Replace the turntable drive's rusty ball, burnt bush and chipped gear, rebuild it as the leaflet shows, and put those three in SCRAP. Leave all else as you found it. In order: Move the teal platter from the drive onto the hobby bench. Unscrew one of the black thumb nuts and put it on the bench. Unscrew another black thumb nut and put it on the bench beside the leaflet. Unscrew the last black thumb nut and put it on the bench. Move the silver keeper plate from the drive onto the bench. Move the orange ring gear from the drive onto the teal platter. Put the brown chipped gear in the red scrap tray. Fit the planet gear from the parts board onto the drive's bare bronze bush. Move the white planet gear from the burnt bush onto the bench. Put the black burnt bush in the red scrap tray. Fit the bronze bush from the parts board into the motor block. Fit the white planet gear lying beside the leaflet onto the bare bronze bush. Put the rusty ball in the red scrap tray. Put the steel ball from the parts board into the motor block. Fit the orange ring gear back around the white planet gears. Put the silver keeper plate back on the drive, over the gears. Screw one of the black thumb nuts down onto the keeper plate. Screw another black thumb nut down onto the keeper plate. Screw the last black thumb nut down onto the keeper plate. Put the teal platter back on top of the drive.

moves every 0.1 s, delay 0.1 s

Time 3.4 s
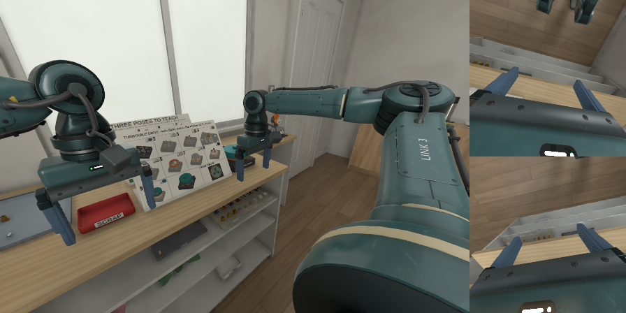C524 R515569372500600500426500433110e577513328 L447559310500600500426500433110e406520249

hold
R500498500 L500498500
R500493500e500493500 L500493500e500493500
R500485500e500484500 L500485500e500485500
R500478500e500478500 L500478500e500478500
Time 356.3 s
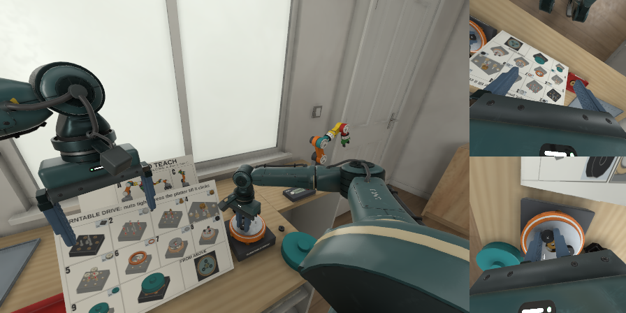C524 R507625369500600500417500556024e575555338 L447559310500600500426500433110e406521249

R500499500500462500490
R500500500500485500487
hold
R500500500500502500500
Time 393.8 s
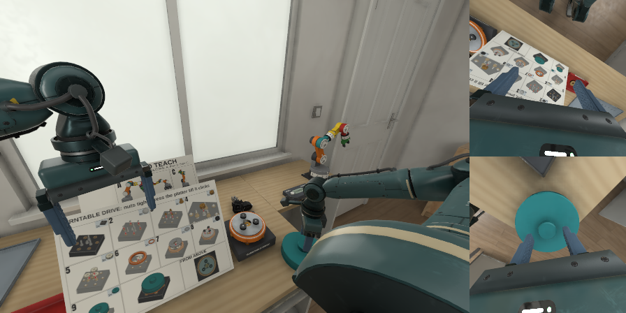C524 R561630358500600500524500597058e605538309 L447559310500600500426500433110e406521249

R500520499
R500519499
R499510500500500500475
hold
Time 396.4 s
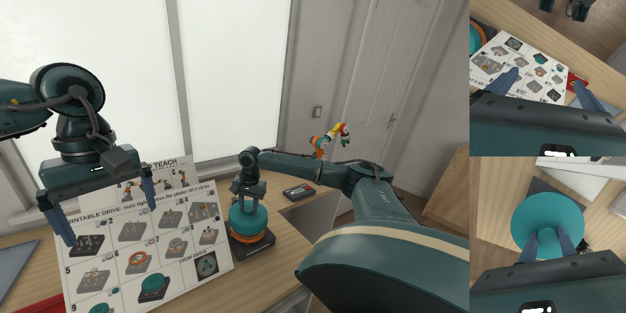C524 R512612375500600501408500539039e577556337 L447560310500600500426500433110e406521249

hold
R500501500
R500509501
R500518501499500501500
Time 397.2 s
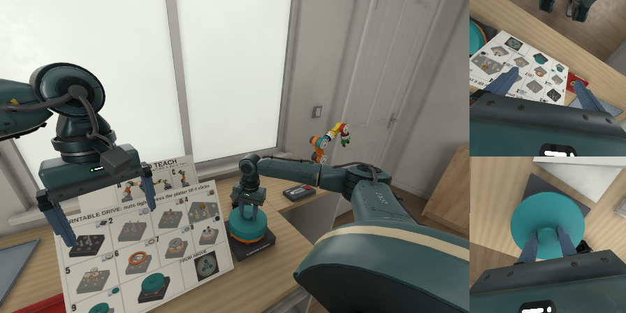C524 R512619375499600500408499539039e577558337 L447560310500600500426500433110e406521249

R500504500
R500505500500500500500
R500507500
R500509500
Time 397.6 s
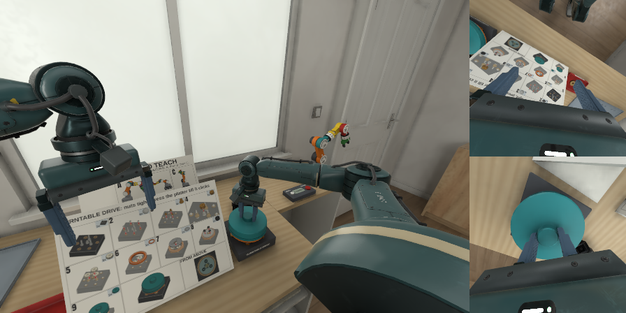C524 R512620376500600500408499539039e576557338 L447559310500600500426500433110e406521249

R500511500
R500512499
R501513499
hold
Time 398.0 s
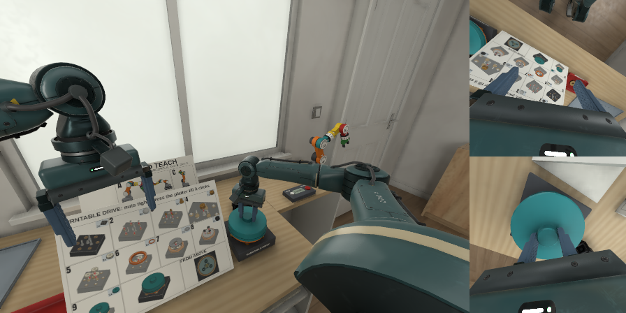C524 R512620376500600500408499539039e576558338 L448559310500600500426500433110e406521250

hold
R501506500
R501502500499500500515
R500500500
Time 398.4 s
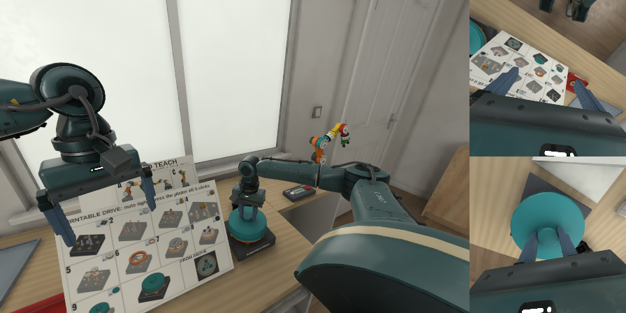C524 R512620376500600500408500539040e576557337 L447559310500600500426500433110e406521249

hold
hold
hold
R500497500
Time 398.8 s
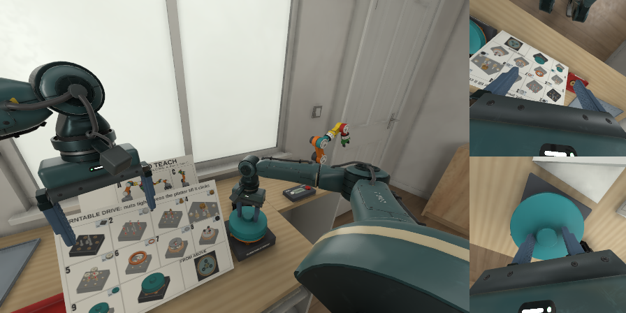C524 R512620376500600500408500539054e576557337 L447559310500600500426500433110e406521249

R500493500
R500486500
R501481499500500500516
R502477492
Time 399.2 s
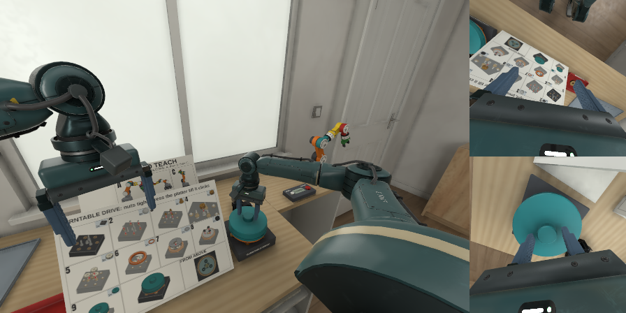C524 R512615375499600500408500539055e577556337 L447559310500600500426500433110e406521249

R504474483
R507470471
R510468462
R511470458
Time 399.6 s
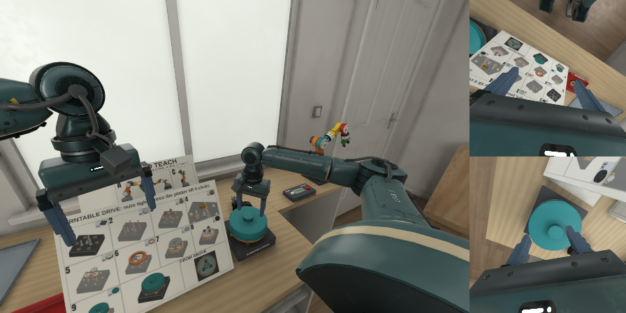C524 R514604367499600500408499539070e581553335 L447559310500600500426500433110e406521249

R510474459
R508483467
R506493476
R503499488
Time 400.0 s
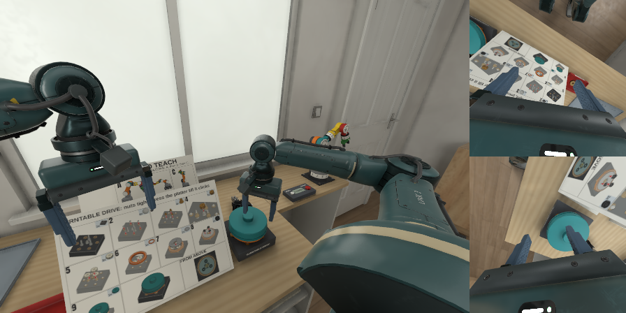C524 R518595351500600500408499539070e590549328 L447559310500600500426500433110e406521249

hold
R500501500
hold
hold
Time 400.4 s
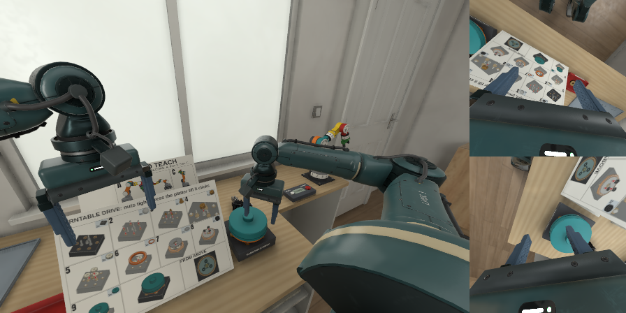C524 R519595350500600500408500539070e590548328 L447559310500600500426500433110e406521249

R500500500
hold
hold
hold
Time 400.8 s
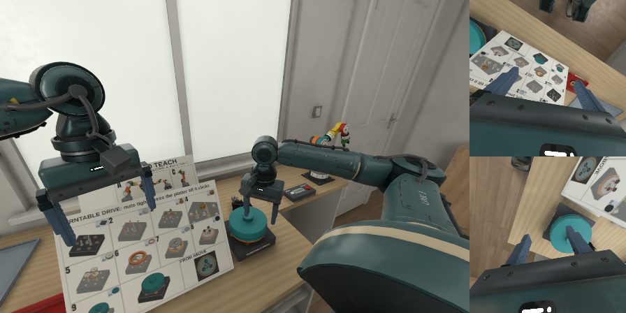C524 R519595350500600500408500539070e590548328 L447559310500600500426500433110e406521249

hold
hold
hold
hold
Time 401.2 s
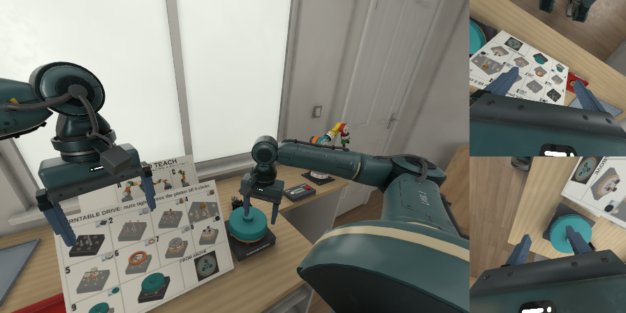C524 R519595350500600500408500539070e590548328 L447559310500600500426500433110e406521249

done
